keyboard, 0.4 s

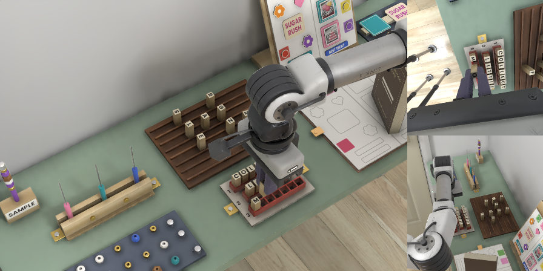R 84 938 624, 0 100 0, -55 0 84, 11. Camera 1769, -2 79 61, 100 2 0

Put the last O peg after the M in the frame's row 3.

> f15 x4
